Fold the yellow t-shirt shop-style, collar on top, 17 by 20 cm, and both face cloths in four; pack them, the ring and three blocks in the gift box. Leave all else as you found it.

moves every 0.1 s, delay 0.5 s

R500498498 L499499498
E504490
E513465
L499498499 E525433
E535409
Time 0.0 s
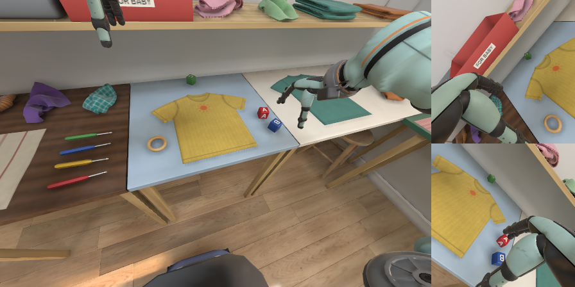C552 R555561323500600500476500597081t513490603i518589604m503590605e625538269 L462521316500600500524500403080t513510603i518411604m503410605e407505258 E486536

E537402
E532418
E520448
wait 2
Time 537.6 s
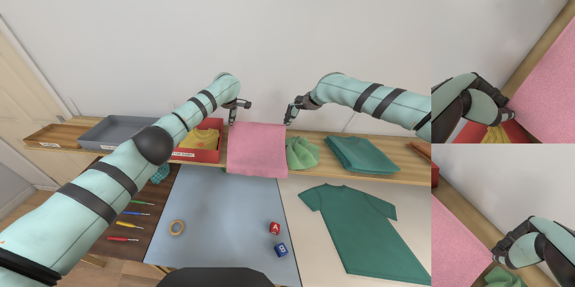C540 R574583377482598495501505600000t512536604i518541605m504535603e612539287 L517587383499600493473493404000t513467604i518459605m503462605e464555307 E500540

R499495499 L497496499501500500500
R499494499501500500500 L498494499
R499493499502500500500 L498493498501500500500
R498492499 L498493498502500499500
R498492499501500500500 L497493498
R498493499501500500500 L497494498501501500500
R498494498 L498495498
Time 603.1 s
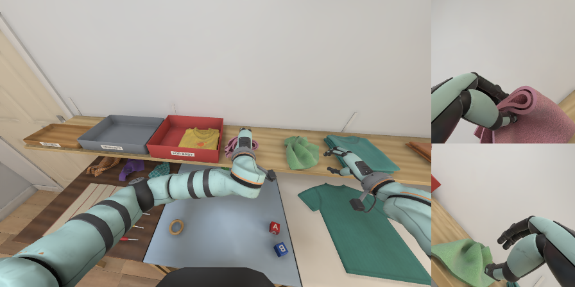C540 R598594332489571570489429570036t513515604i518564605m504564605e621598217 L524582347505564576495577436005t513473605i521455606m504454606e448593299 E500540

L493486503
L489479506498500500500e495488507
L486474509498501500500
L483473511497501500500
L481475512497501500500
L480481513498501500500
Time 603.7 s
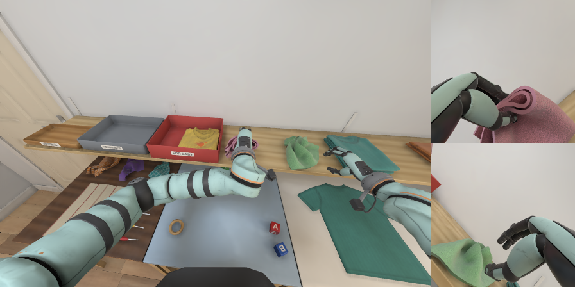C540 R598594333489571570489429570036t513515604i518564605m504564605e621598217 L523580348505565576495576435005t513473605i521455606m504454606e448592300 E500540

L478487513498500500500e482489505
L476491514
L474493515499500500500m500508496
L472494516
L471494517
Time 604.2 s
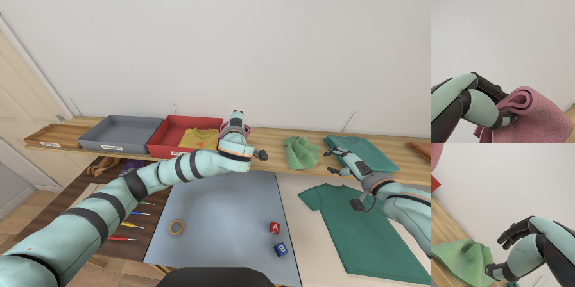C540 R598595332489571570489429570036t513515604i518564605m504564605e621598217 L515568354506569572494573432005t513473605i521456606m504454606e441585304 E500540

L470495517499501500500e471489499
L470496517e471488498
L470496517e473490497
L469496518499500500500
L470496518
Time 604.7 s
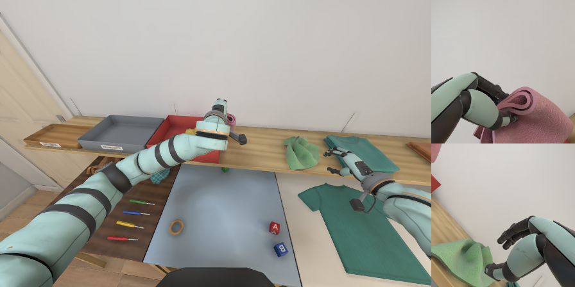C540 R598595332489571570489429570036t513515604i518564605m504564605e621598217 L502565363506570571494571430005t513473605i521456606m504455606e429581305 E500540

L471497518
L471499519500501500500
L470499519
L469500520501501500500e481490493
L469501521501501500500
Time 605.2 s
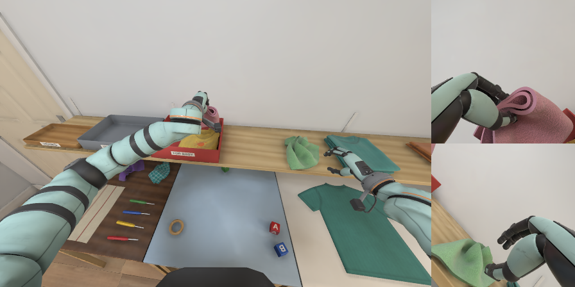C540 R598594332489571570489429570036t513515604i518564605m504564605e622598217 L486563373507572569493570429005t513473605i521456606m504455606e414575303 E500540

L469502521501501500500
L471504521500501500500
L476504519500502500500
L480505517
L485510515501501500500
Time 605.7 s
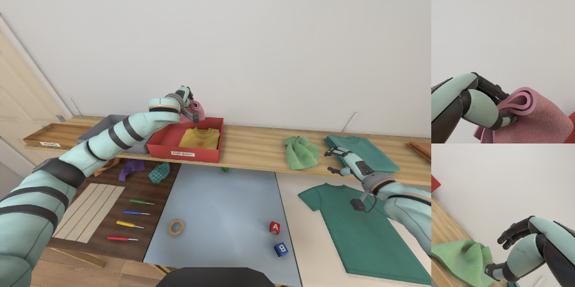C540 R598594332489571570489429570036t513515604i518564605m504564605e622598216 L470564385508571570492570429005t513473605i521456606m504455606e404571299 E500540

L490515512502500500500
L493521510
L495525508501500499500
L497523505
L498516503501500500500e503508499
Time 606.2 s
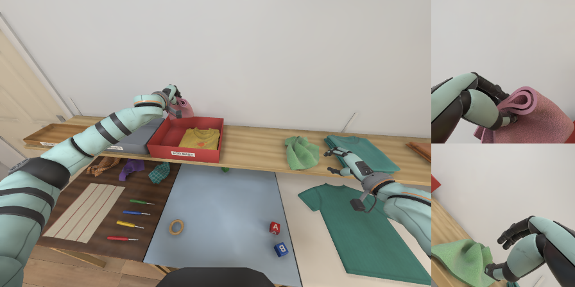C540 R598594332489571570489429570036t513515604i518564605m504564605e622598216 L458566395509571569490570429005t513473605i521456606m504455606e400569297 E500540

L499508501
hold
hold
hold
hold
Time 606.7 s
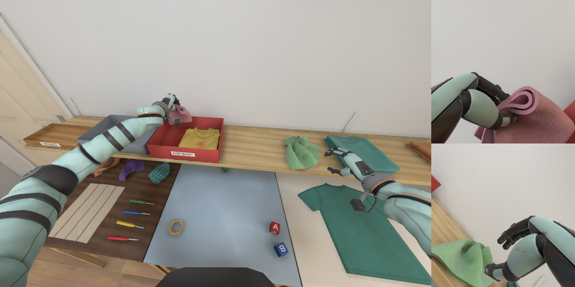C540 R598594332489571570489429570036t513515604i518564605m504564605e622598216 L455579401510570571490571431005t513473605i521456606m504455606e403576296 E500540

hold
L499497499
hold
hold
hold
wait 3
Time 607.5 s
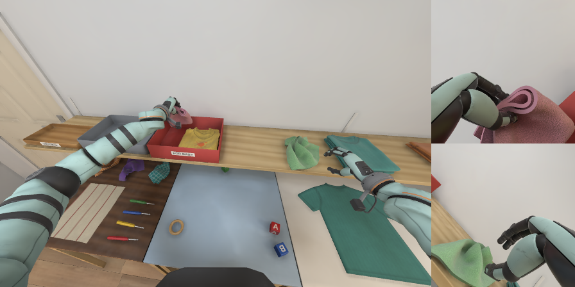C540 R598594332489571570489429570036t513515604i518564605m504564605e622598216 L455580402510570571490572431005t513473605i521456606m504455606e403576296 E500540

L499500501
L500502505
L501504508
L501506509499500500500
L501509508
L500511506499501500500
L500512502498501500500
L499512499498500500500
L498513497497499501500
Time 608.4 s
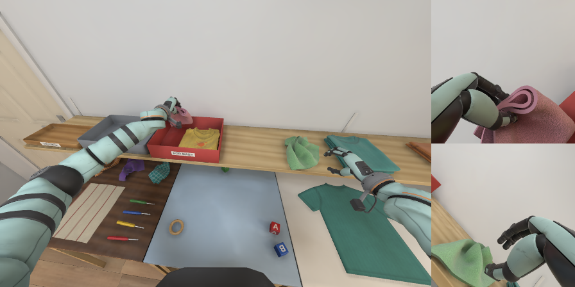C540 R598594332489571570489429570036t513515604i518564605m504564605e622598216 L455582405510570571490572431005t513473605i521456606m504455606e406576298 E500540

L499512495496500501500
L499511493495500501500
L498510490495500501500
L498509488494500500500
L498509488493500500500
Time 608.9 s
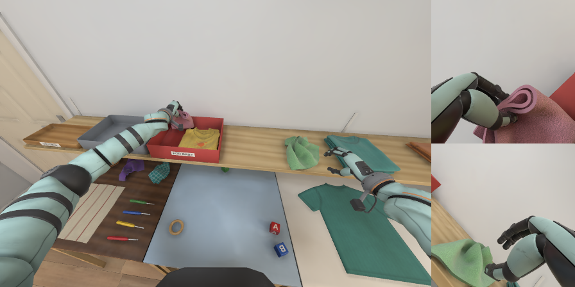C540 R598594332489571570489429570036t513515604i518564605m504564605e622598216 L455590407510572568490569428005t513473605i521456606m504455606e408578298 E500540

L498509488493500501500
L498509488493500501500e493492499
L498508489493500501500e494491500
L498507490493500501500e496494500
L499505492494500501500
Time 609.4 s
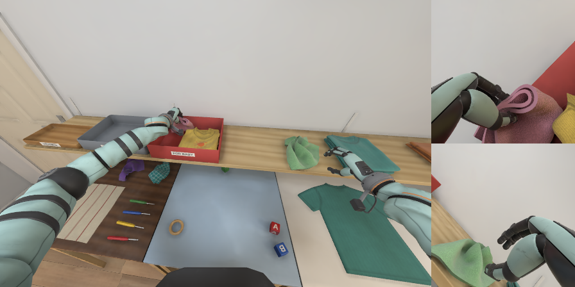C540 R598594332489571570489429570036t513515604i518564605m504564605e622598216 L455596403509579561489561422005t513473605i521456606m504455606e405578297 E500540

L499503494496500501500
hold
L499499498499501500500
hold
hold
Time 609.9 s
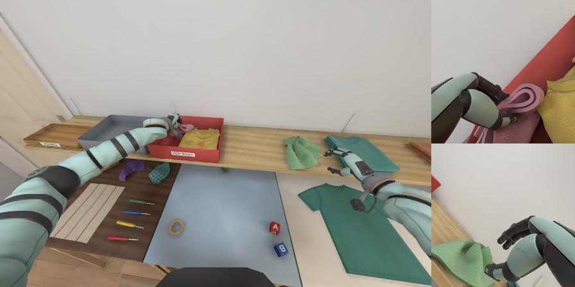C540 R598594332489571570489429570036t513515604i518564605m504564605e622598216 L454602397507586550488551415005t513473605i521456605m504455606e402576296 E500540

hold
hold
hold
L499499498499499500500
L498501496498499500500
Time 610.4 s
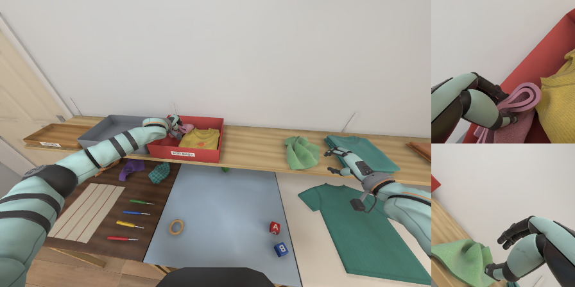C540 R598594332489571570489429570036t513515604i518564605m504564605e622598216 L454603396507587548487548413005t513473605i521456605m504455606e402575296 E500540

L498502494497500500500
L498504493497500501500
L497505493496500501500
L497506493495500500500
L498505494496500500500
L498505494496500501500
L499504495497500501500
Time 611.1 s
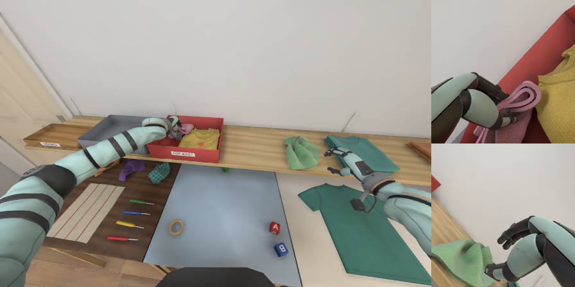C540 R598594332489571570489429570036t513515604i518564605m504564605e622598216 L454604394506589545488545412005t513473605i521456605m504455606e401575296 E500540

L499503497498500500500
hold
hold
hold
hold
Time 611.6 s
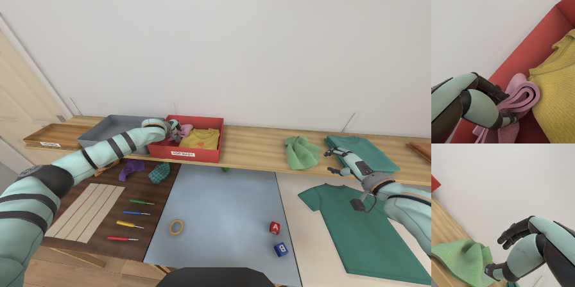C540 R598594332489571570489429570036t513515604i518564605m504564605e622598216 L453608391505592538487539409005t513474605i521456605m504455606e400574295 E500540

Lt502481494i496508497m500504498
L499498498t500496498i497496500m500492500
Lt500513499i498479501m500481500
Lt501519499i499478500m500478500
Lt501521499i498479499m500483499
Lt500513499i499486498m500488499
Lt500505500i499493499
Li500497500m500496500
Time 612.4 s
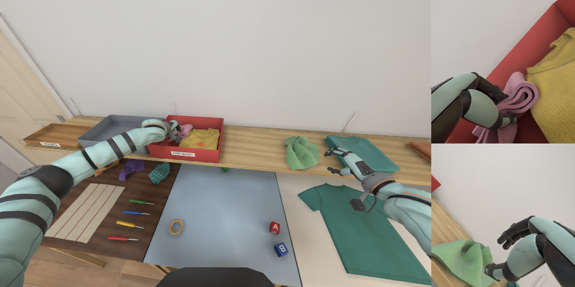C540 R598594332489571570489429570036t513515604i518564605m504564605e622598216 L453609391505593537488538408013t512475605i519450606m503448606e400574295 E500540

Lt500499500
Lt500499500
hold
hold
L500498498
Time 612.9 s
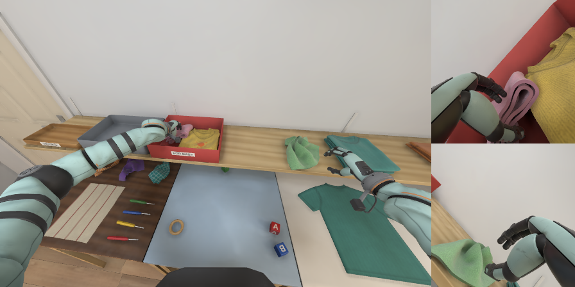C540 R598594332489571570489429570036t513515604i518564605m504564605e622598216 L453609391505593537488538408053t513494604i518428605m503429605e400574295 E500540

hold
L499497498
hold
hold
L499498498
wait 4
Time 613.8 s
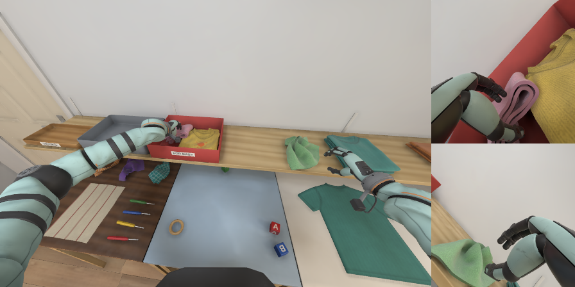C540 R598594332489571570489429570036t513515604i518564605m504564605e622598216 L453608390505593537488538408052t513493604i518428605m503428605e400574295 E500540

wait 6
L499496498
L499493497
L499491496499500501500
L499489496
L500487496499500500500
L500485495
L499485495500501500500
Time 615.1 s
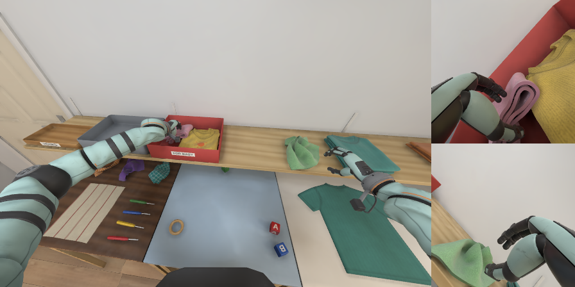C540 R598594332489571570489429570036t513515604i518564605m504564605e622598216 L453607390505593537488538408052t513493604i518428605m503428605e399574295 E500540

L499486495501501500500
L500486496501501500500
L501485496502501500500
L501485496502501499500
L501486496501501499500
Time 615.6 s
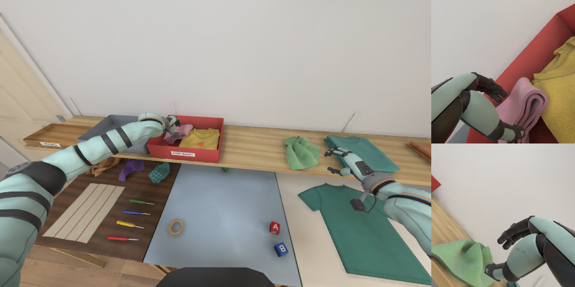C540 R598594332489571570489429570036t513515604i518564605m504564605e622598216 L453601388505593536487536408052t513493604i518428605m503428605e398571295 E500540

L502486496501501500500
L502487496502501500500
L501490497
L500493498501501500500
hold
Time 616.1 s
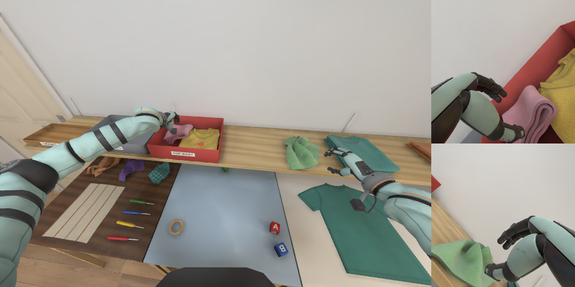C540 R598594332489571570489429570036t513515604i518564605m504564605e622598217 L454593386506592538485539409052t513493604i518428605m503428605e396567294 E500540

hold
hold
L498500500500499500500t500505500i500495500m500495500
L497502500t500511500i500489500m500489500
L496505501500498501500t500514500i500485500m500484500
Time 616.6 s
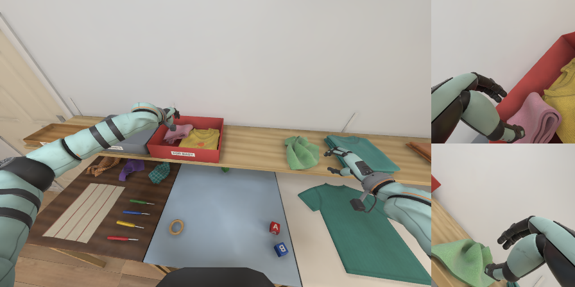C540 R598594332489571570489429570036t513515604i518564605m504564605e622598217 L454589386507591540484541410052t513493604i518428605m503428605e395566294 E500540

L494508502500497502500t500513499i500488499m500486500
L494509503500497502500t500508499i500493499m500492500
L494509503501497501500t500504499
L494509503501497501500
L493509503500497502500e502501501
L493509503500496502500
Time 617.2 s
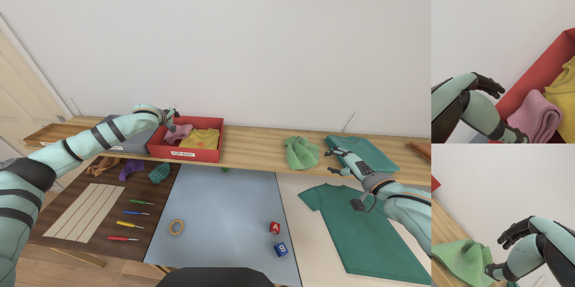C540 R598594332489571570489429570036t513515604i518564605m504564605e622598217 L453592387504591540486540410080t513507604i518414605m503414605e396567294 E500540

L494507503
L496506502500498501500
L497504501500498501500
hold
hold
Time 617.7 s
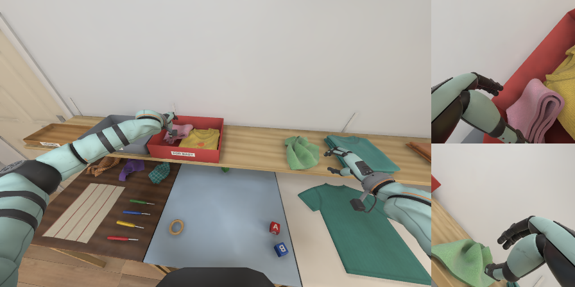C540 R598594332489571570489429570036t513515604i518564605m504564605e622598216 L449598389499591541491540409080t512510603i518411604m503411605e397569295 E500540

L499499498
hold
hold
L499498499
L499499499
L499500499
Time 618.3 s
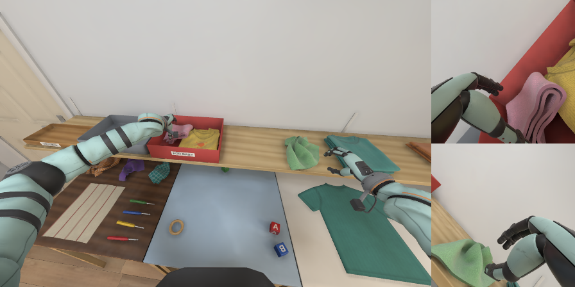C540 R598594332489571570489429570036t513515604i518564605m504564605e622598216 L448600390497591541492540409080t512510603i518411604m503411605e398571295 E500540

L499502499
L499504499501500500500
L499504500
L498503500
L498504499
L499504499
L499504499
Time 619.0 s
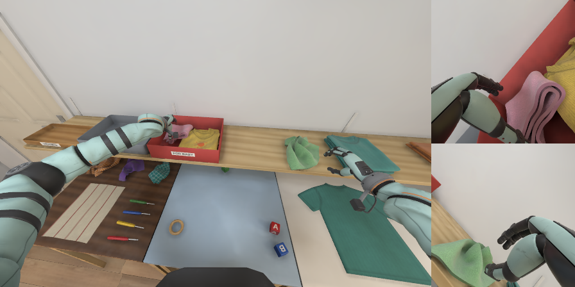C540 R598594332489571570489429570036t513515604i518564605m504564605e622598216 L448601390497591541492540409080t512510603i518411604m503411605e398572295 E500540

L498504499
L498504499
L499504500
L499504500
L499503499
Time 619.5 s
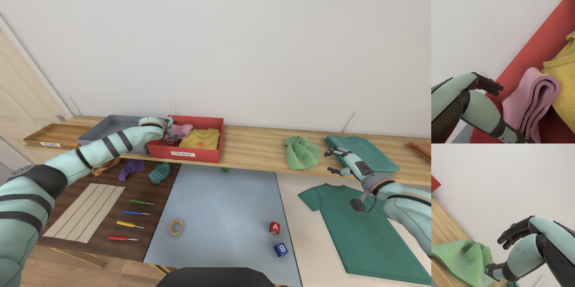C540 R598594332489571570489429570036t513515604i518564605m504564605e622598216 L448604391497591541492541409080t512510603i518411604m503411605e398573294 E500540

L499502499
L499501499
hold
hold
hold
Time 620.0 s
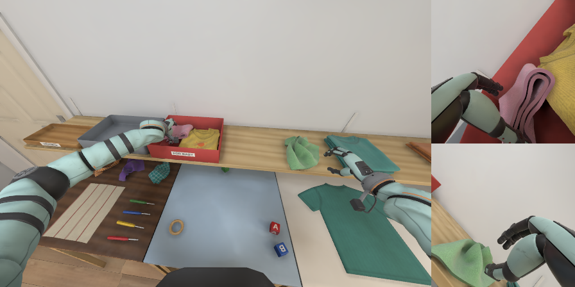C540 R598594332489571570489429570036t513515604i518564605m504564605e622598216 L447607391497591541492541409080t512510603i518411604m503411605e399575294 E500540

L499500500
L499501500
L499501500
L498501501t501500500
L497501501
L496501501
L495501502
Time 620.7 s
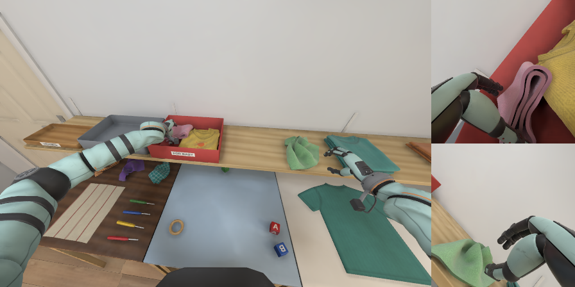C540 R598594332489571570489429570036t513515604i518564605m504564605e622598217 L447608391497591541492541409080t512511603i518411604m503411605e399575294 E500540

L494501502t500498501
L493501501
L492501501t498497501
L492501501
L492501501t496498500
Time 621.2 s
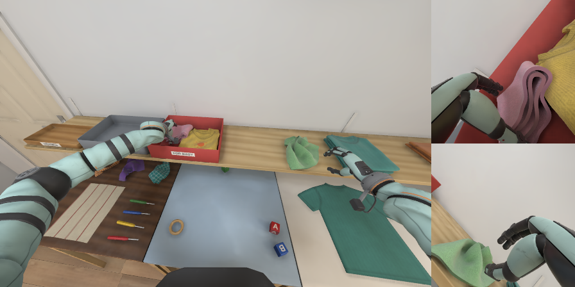C540 R598595333489571570489429570036t513515604i518564605m504564605e622598217 L446609392497591541492540409080t514512603i518411604m503411605e399575295 E500540

L493501501
Lt496499500
Lt497500500
Lt497501500
hold
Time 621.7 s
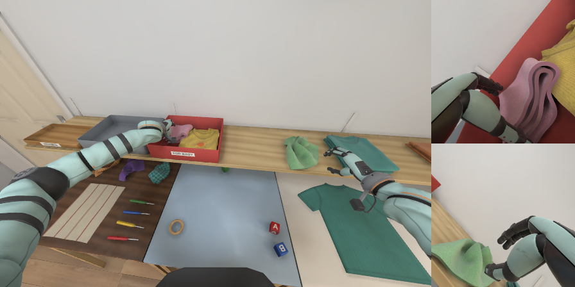C540 R598595333489571570489429570036t513515604i518564605m504564605e621598217 L444608393497591541492540409080t515510604i518411604m503411605e398574294 E500540

L498497498t497502499
L498490497
L499484496501501499500t499502499
L500482495t501501500
L501482494501501499500t502500500
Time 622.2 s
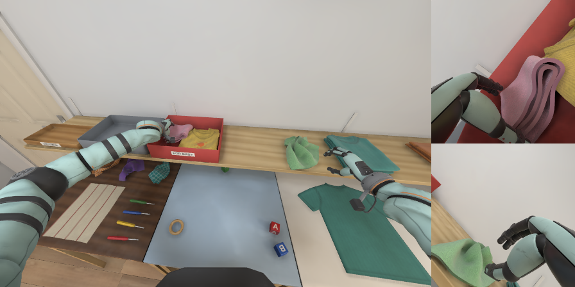C540 R598595333489571570489429570036t513515604i518564605m504564605e621598217 L443609393497591541492540409080t513509604i518411604m503411605e398574294 E500540

L502482494t502500500e496490500
L501486496
L500493498
hold
hold
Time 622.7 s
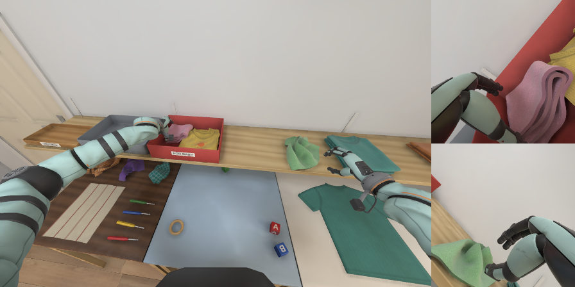C540 R598594332489571570489429570036t513515604i518564605m504564605e622598216 L443603391498591542492541409080t511511603i518411604m503411605e396572293 E500540

hold
hold
hold
hold
L504492496500502499500t500491502i500504501m500504500
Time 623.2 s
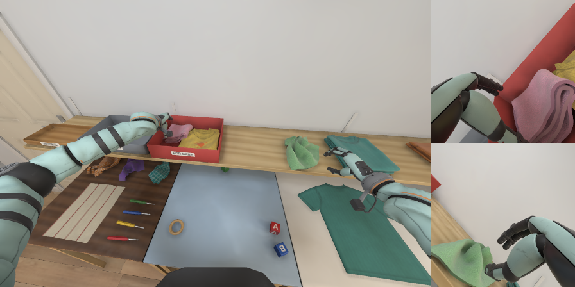C540 R598594332489571570489429570036t513515604i518564605m504564605e622598216 L444598390499591542492542409080t512511603i518411604m503411605e395569293 E500540

L509485492501503499500t500485502i500509501m500509500
L514477487501504499500t500484501i500512501m500512500
L519472484501504498500t500488500i500512500m500512500
L524470481502505497500t500491500i500511500m500512500
L526472480502506497500i500509500m500510500
L527480479502506497500i500504500m500505500
L529488479503507498500t500496500i500499500m501500500
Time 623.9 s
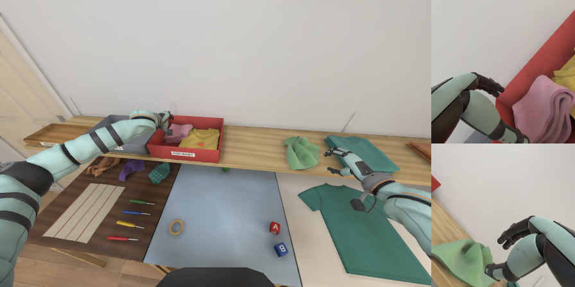C540 R598594332489571570489429570036t513515604i518564605m504564605e622598216 L448593387501590543489543410066t512498605i518420606m503418605e394567292 E500540

L531494478503506498500t501492499i500502500m500500499e504502503
L532498477503506498500t500499500i500502500m500501500
L533500476504506498500t501495499i500507499m500504499
L534501476504506498500t500504500i500501499m500502500
L535502475504506498500i500499500
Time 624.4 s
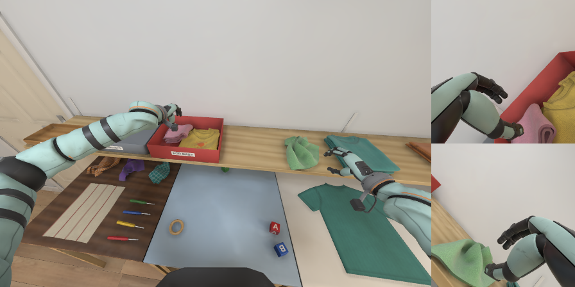C540 R598594332489571570489429570036t513515604i518564605m504564605e622598217 L463581377510588546481547414046t512489605i518431606m503430605e394565293 E500540

L536502475504506498500
L537502475504506498500
L537502475504506498500e520512508
L537502476504506498500e522511508
L537503476504506499500e525514507
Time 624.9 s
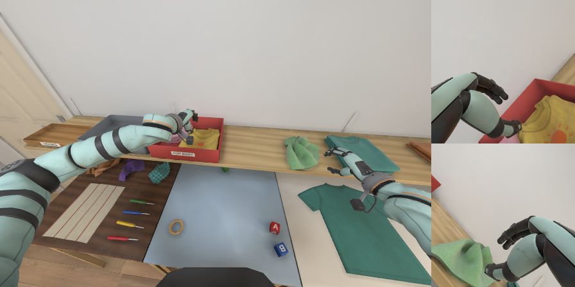C540 R598594332489571570489429570036t513515604i518564605m504564605e622598217 L480581366517585550474553419039t513486604i518435605m504433605e398569295 E500540

L537504477504506499500e526515506
L537504479504506498500e527514505
L536504480504506498500e527512504
L535504482504506498500e527511503
L535508483504506498500e527511502
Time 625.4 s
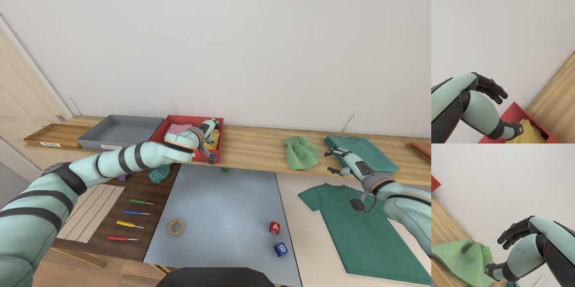C540 R598594332489571570489429570036t513515604i518564605m504564605e622598217 L503583352526579555467561428044t513489604i518432605m504432605e411578300 E500540

L534511484504505497500e526512500
L534514485503505497500e525513498
L534518485503506497500e525512497
L533521486503506498500
L533522487503506498500
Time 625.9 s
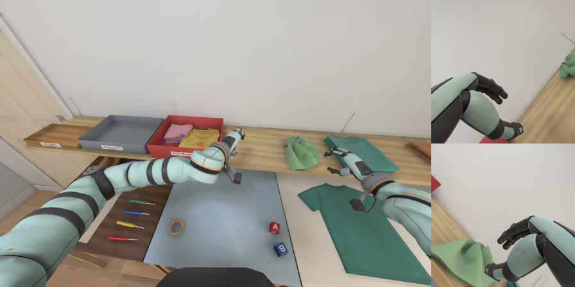C540 R598595333489571570489429570036t513515604i518564605m504564605e621598217 L522586343534575557462566436044t513489604i518432605m504432605e423584302 E500540

L533523489503506498500e526510494
L534523490503505497500e527508494
L534521494503505497500e528506494
L534519497503505498500e529503493
L533517502503505498500e530500493
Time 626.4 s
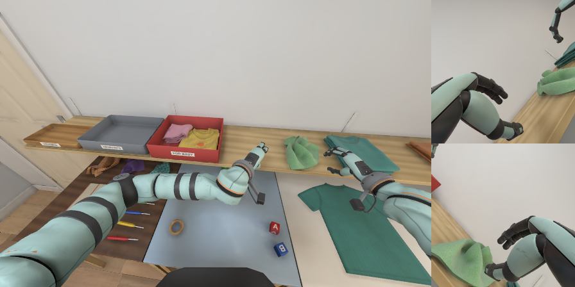C540 R598595332489571570489429570036t513515604i518564605m504564605e621598217 L542596336543570558459572444044t513489604i518432605m504432605e437590301 E500540

L530515505502505498500e528497494
L523512505501503498500e524493498
L515506505501502498500e518490501
L506502503e510493501
hold
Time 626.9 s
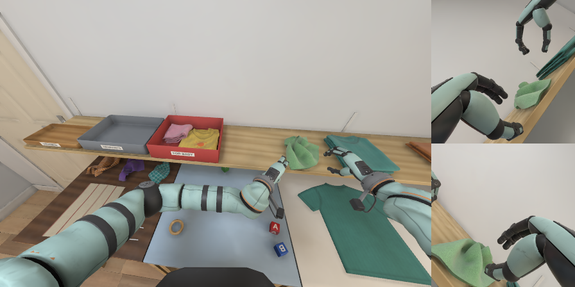C540 R598595333489571570489429570036t513515604i518564605m504564605e621598217 L562608333551564557457577452044t513489604i518432605m504432605e452595298 E500540

hold
hold
L501500500
L504501502e508493501
L506502505e511490501
